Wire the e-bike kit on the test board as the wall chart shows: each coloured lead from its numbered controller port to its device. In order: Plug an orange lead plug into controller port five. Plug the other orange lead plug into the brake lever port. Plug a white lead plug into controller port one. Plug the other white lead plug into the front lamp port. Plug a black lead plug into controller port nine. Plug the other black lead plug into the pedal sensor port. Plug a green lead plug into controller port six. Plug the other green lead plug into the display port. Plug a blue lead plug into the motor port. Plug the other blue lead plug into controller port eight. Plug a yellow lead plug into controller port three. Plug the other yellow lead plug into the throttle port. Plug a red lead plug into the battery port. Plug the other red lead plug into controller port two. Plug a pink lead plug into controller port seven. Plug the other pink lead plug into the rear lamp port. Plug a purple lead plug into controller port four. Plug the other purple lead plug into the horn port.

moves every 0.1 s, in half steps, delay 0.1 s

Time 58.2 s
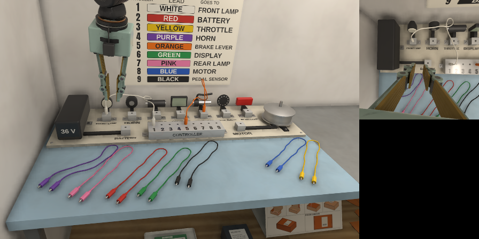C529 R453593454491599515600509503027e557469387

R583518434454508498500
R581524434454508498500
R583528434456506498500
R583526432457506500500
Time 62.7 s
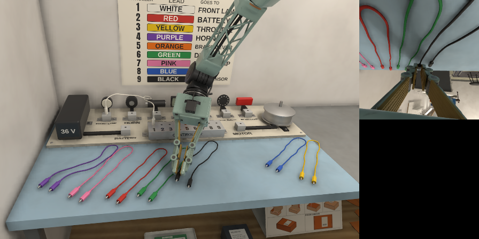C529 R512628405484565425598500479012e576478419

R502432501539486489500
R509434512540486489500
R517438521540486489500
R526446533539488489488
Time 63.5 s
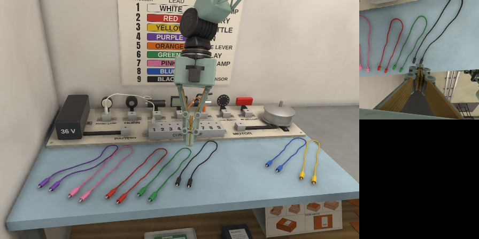C529 R518609412498591460600498491000e581444398

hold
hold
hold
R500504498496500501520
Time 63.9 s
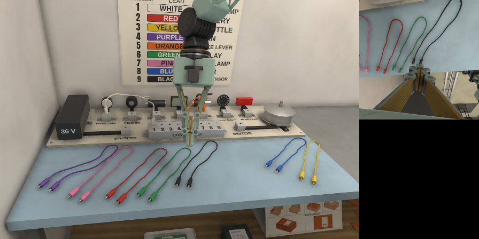C529 R518609412500592460600497492000e581444397

R501508496490502502500
R504518491480504503500
R507526484472504504500
R506532482464506506500
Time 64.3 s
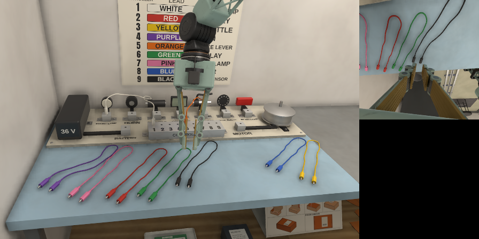C529 R518611411498588452599497490020e580447400

R504532483463506509506
R506532482461508509500
R506532480461508509500
R506532482461508509500
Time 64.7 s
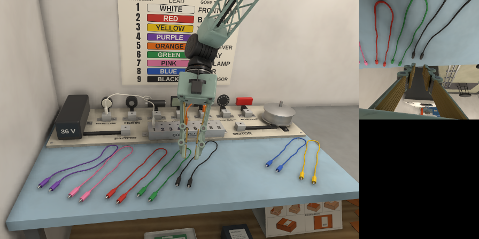C529 R519618406492571431599499487026e580465415

R504530483465506508500
R505524485475504506500
R503518487486504503500
hold
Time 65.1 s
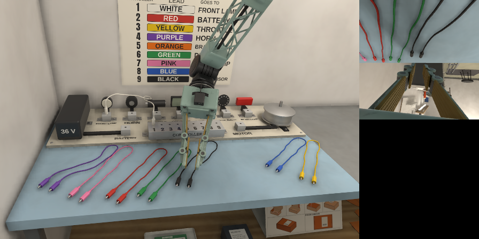C529 R520623403488559420599500484026e580477421

hold
R500500500
hold
R500502500500500500493
R501514506500502500500
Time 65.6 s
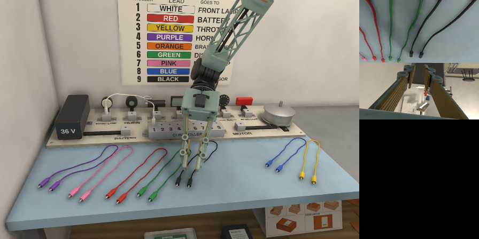C529 R520624403486558419599500483026e580479422

R504528509500506500500
R507538511500510500500
R508538508500510500500
R505532503500508500500
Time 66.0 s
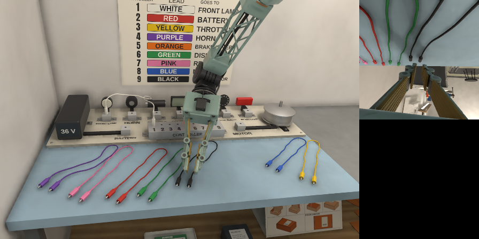C529 R521628404484557420598500480019e580482424

R500524498
R498514490
R497508486
R497506488
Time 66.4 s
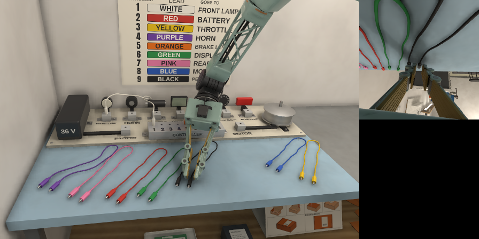C529 R521634403481557420597500477019e580485426

R499506496
R500506500
hold
hold
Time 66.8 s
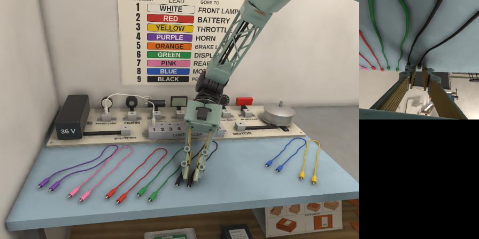C529 R521635402481557420597500477019e580486425

R500502500500500500490
R500502500500500500490
R500502500500500500491
R500502500500500500488
hold
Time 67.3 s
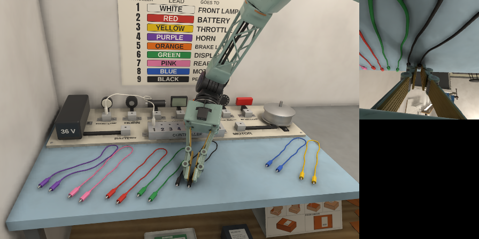C529 R521635402481557420597500477012e580486426

hold
hold
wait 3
R500490500504500499500
R500476498506498499500
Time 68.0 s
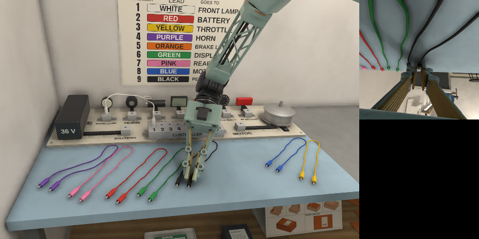C529 R521634402481557420597500477011e580485425

R498458499518494496500
R498446499527488492500
R500438498535484490500
R500434502539484489500
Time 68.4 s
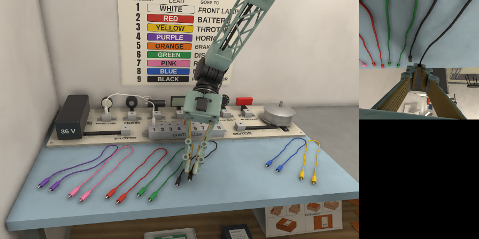C529 R521624402487569429598500482011e580468416

R505436511539486489500
R511438522539488489500
R520446534539488491500
R525456546541488491500
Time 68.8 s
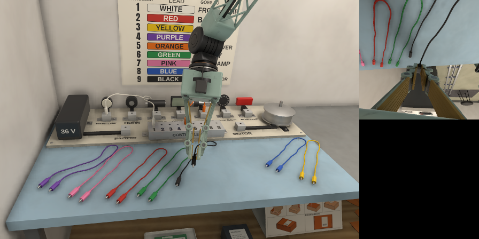C529 R522613405495584446599498488011e581451405

R529466555541490491500
R532474558541490491500
R537478563543490492500
R538482565544490494500
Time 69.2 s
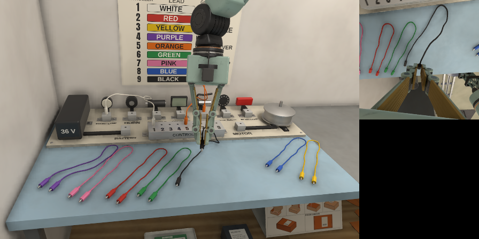C529 R530606418502596473600497495011e587434394

R538482567544490496500
R540482569544490496500
R541480573544488496500
R541482573543490498500
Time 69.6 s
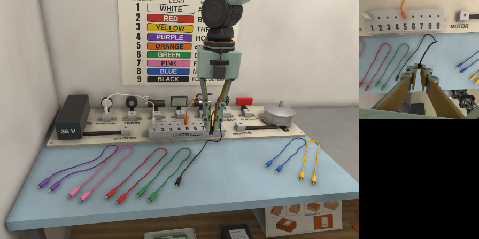C529 R538603432503600501600497500011e592425387

R537486570539490499500
R533488564535492500500
R528490561531492501500
R523494556527494502500
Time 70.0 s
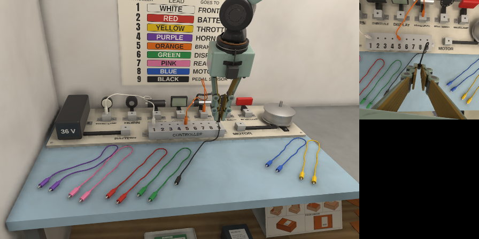C529 R545601444502598521600497505011e595421385

R518496553523496501500
R514498550523496501500
R512500551521496501500
R508504552521496503500
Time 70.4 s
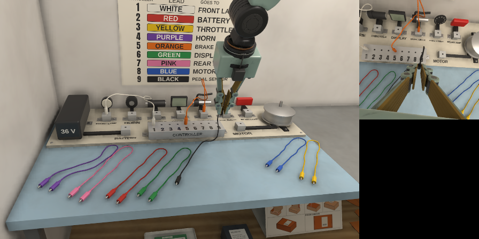C529 R549600454499594535600498509011e597420386

R504508552519496504500
R503514551519494504500
R501520541519494504500
R499524533517496504500
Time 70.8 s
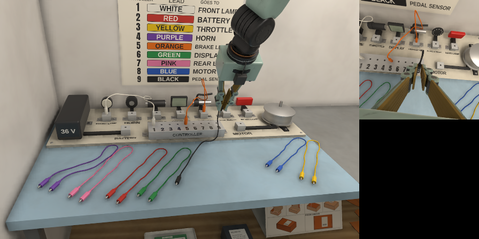C529 R550603465495588546599499512011e596423391

R498528529517496504500
R500538525515496503500
R497552515513494503500
R497552507511496502500
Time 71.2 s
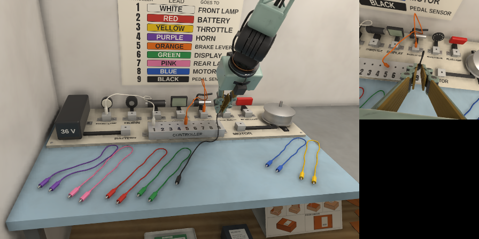C529 R550611470492584554599500515011e591431395

R499540502
R500524500
hold
hold
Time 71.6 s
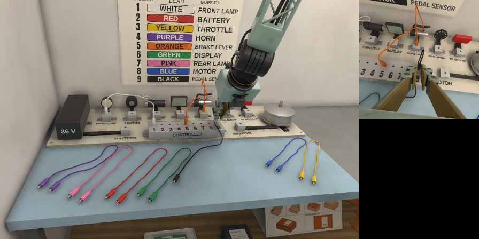C529 R550616470491582557599500516011e588436397

hold
hold
R500504498
R500508498502500500500
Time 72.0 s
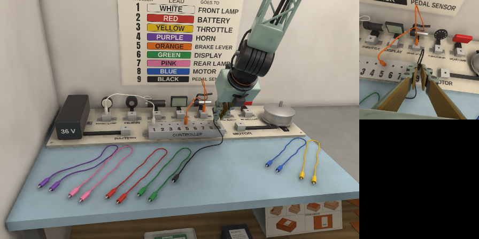C529 R550616470491582556599500516011e588436397

R500514500
R500516500
R500516500
R500518500
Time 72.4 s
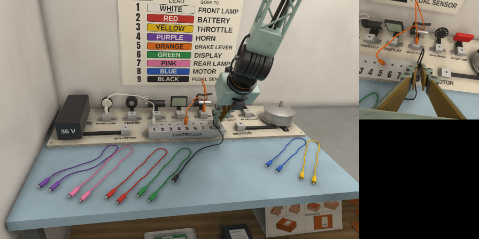C529 R550619470491581557599500516011e586438398

R502520500
R502522500
R500520500
hold
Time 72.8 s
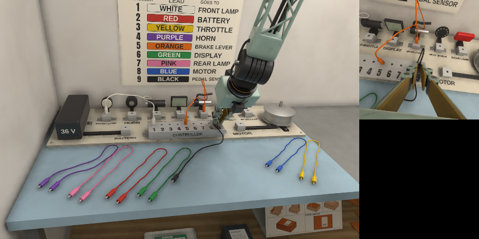C529 R550621470491581558599500516011e585440398

R502504500
R502498500
R502496500
hold
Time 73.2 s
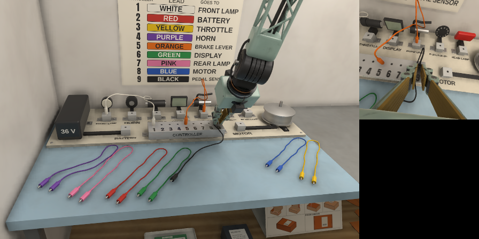C529 R550621470491582557599500516011e586440399

hold
hold
hold
R500498500500500500510
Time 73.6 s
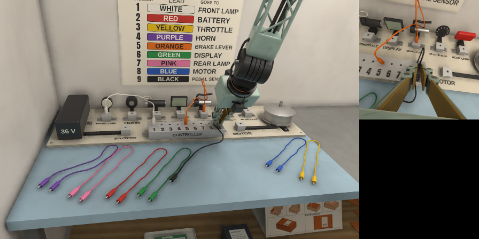C529 R550621470492582557599499516011e585440398

R500500500502500501509
hold
hold
hold
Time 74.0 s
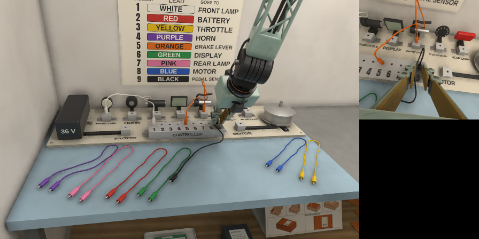C529 R550621470491581558599500516021e585440398

hold
hold
R502490491
R502476483498500500506
R500458465492504500500
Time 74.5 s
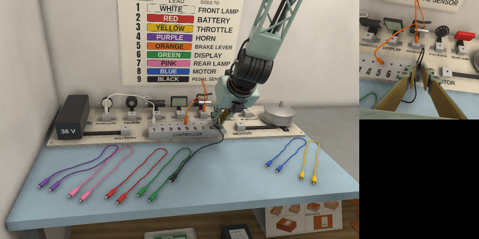C529 R550620469491581557599500516021e586438397

R498448455485508499500
R489458453481508498500
R484474458481508498500
R479488464481508498500
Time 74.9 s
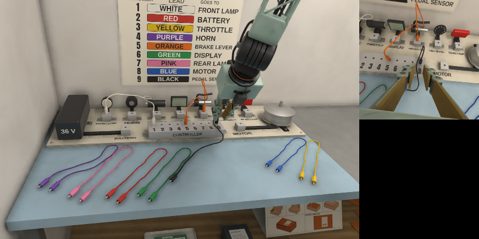C529 R550611461493585552599501512027e589429391

R479490464483508498500
R478492466483508498500
R476496467482508500500
R476498467482508500500
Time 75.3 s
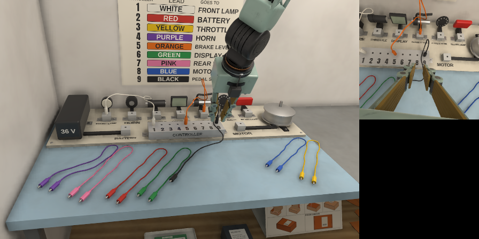C529 R545609453497591541600501505027e590426387

R478498466482506500500
R474500467482506500500
R476502467482508500500
R474502467480508501500
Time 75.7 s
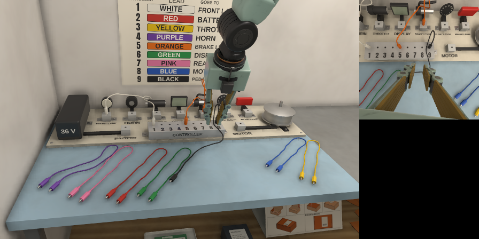C529 R540608447499595531600501501027e589426386

R473504463478508503500
R471502464476510503500
R470502458472512504500
R464502453468512503500
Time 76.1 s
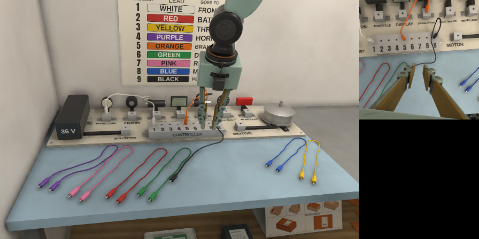C529 R534609439500599517600501493027e588428386

R462504449462512505500
R459504446461514507500
R461504447459514509500
R463504447457512510500
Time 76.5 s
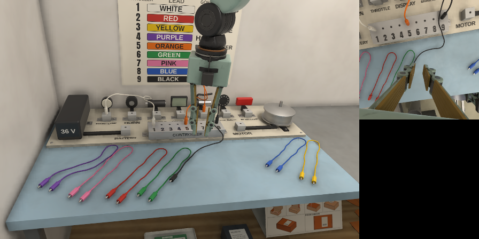C529 R526609429498600494599501483027e586432391

R462506451458512512500
R464508453458512512500
R466506452458514514500
R469510456458514514500
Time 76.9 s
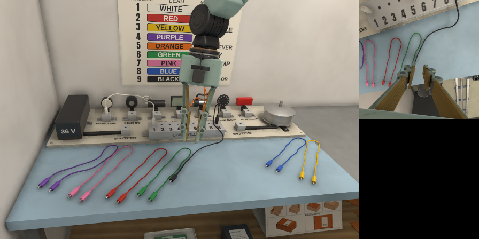C529 R518610418491594469597501474027e585440398

R470512458458514516500
R473516461458512516500
R478522466458514516500
R484532473459516518500
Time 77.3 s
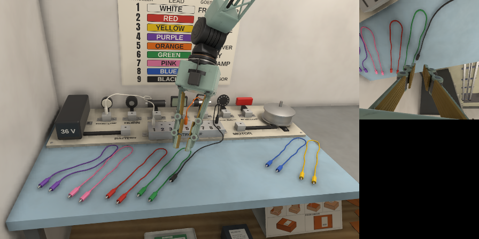C529 R512612409479582447594501466027e583451407

R490538482461516517500
R498542490462518515500
R504540499466516514500
R507534503476512512500
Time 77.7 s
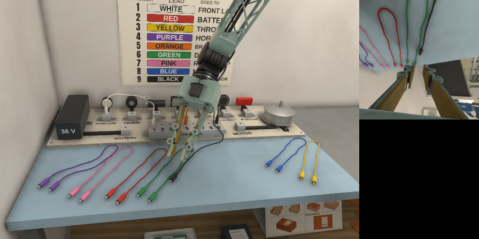C529 R510620406466565432590500455027e584467420

R504524501487508507500
R502512500
hold
hold
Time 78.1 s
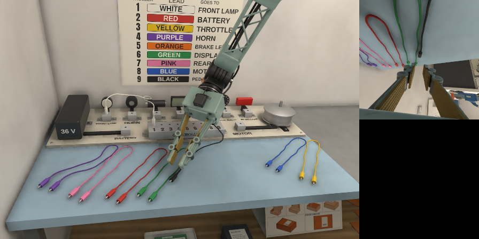C529 R510623406460558428587500452027e584473423

hold
R500518498
R498536499
R496550499500502500500
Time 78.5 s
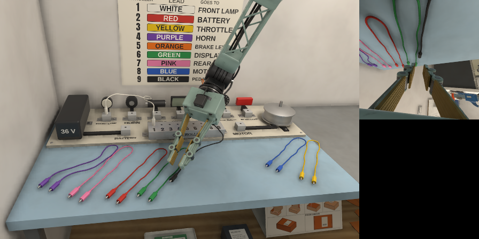C529 R510626406460558429587500451027e583476424

R496546501
R500534500500502500500
R500522500500502500500
hold
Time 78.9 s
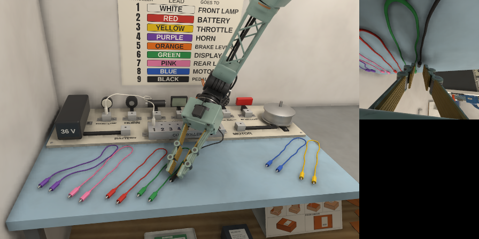C529 R509634406460557428587500451026e582482426

R500508500502502500474
hold
hold
hold
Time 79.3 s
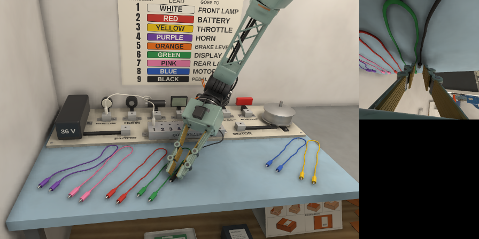C529 R509634406459557429587501450023e582482426

hold
hold
hold
hold
R503494497501498498500
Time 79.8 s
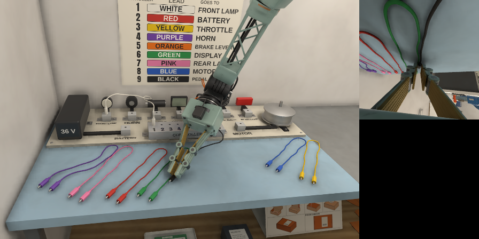C529 R509634407458557429587501450011e582482426

R503476497505496495500
R499446496515492493500
R498420499526486490500
R501404504534482488500
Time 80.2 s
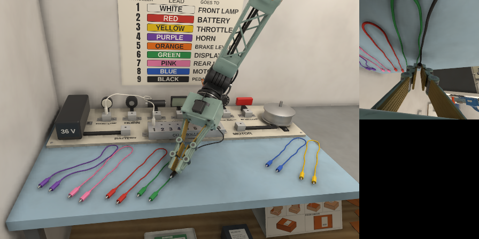C529 R509625406463564433589502454011e583469420

R505400513536480486500
R516404533536482486500
R528414551536484486500
R539430571536486488500
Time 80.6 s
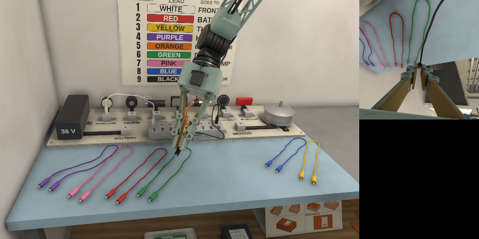C529 R513606412476582447593505465011e587445406

R546446582536488488500
R549456589538488487500
R552458593538490487500
R552460593538490487500
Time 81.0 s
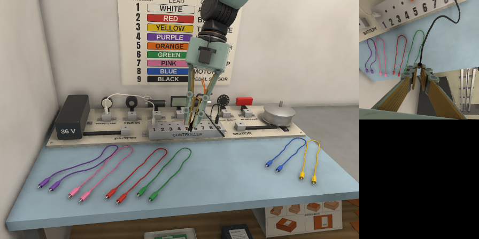C529 R523596429484593467596507473011e595432401

R552462593539490489500
R552462591539490489500
R554462592539490489500
R553466595537490490500
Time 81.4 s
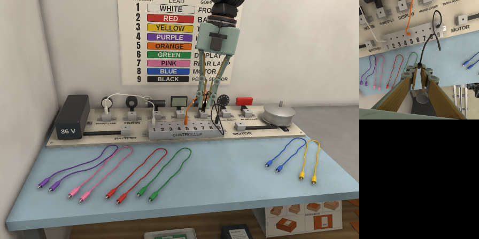C529 R533588448491599489598507481011e602423397

R555474594537490491500
R555482596535492492500
R557488596536492494500
R555496598534490494500
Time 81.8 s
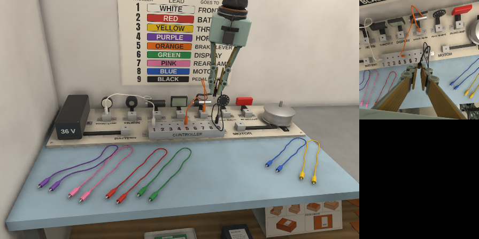C529 R543585465494600508599507488011e607419397

R557500598534490494500
R557504598532492495500
R557508596530492495500
R551514587528492496500
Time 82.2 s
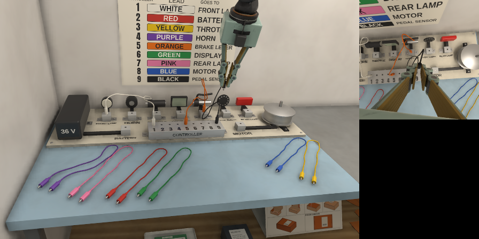C529 R555585484496596526600506496011e612418400

R544524576526492496500
R534530558524492497500
R521534538518494498500
R514536524516494498500
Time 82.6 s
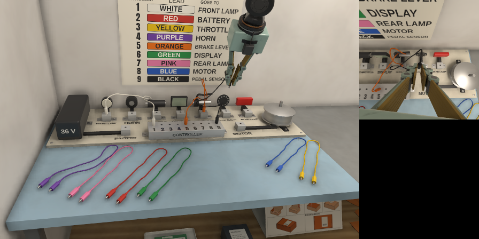C529 R564591499495591541600504504011e614422406

R511538520514494499500
R509536514512494499500
R506536509510494500500
R503536505510494498500
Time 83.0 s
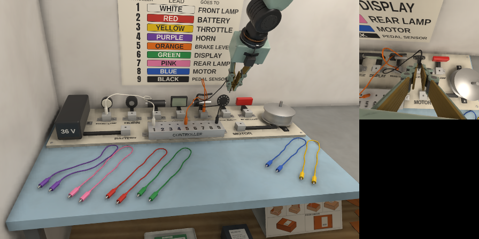C529 R566599502494588548600503508011e612427410

R502536501510494500500
R500536500510494500500
R500538498510494500500
R500540500510494500500
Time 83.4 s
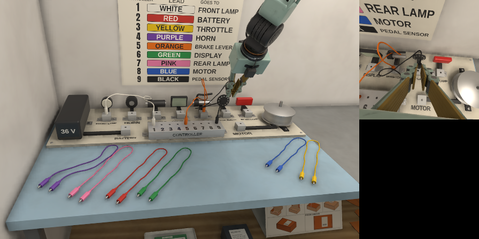C529 R566607502492584553599501513011e608432413

R500548500508494500500
R500554498506496499500
R498546499504498499500
R500530498
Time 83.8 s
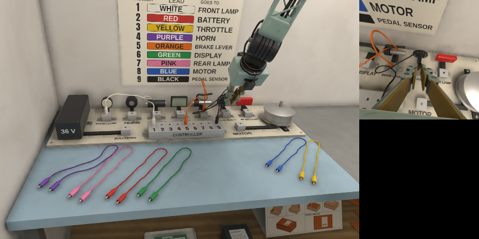C529 R566617502491582557599500515011e604440416

R500514500
hold
hold
hold
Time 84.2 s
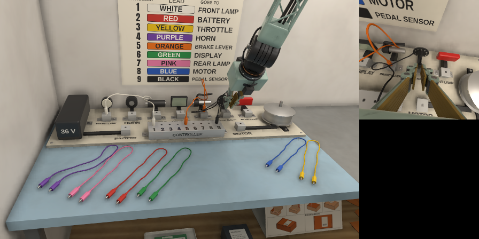C529 R566619502491582557599500516011e603441417

R502504500506500501500
R500510500513500501500
R498514500
R498516499
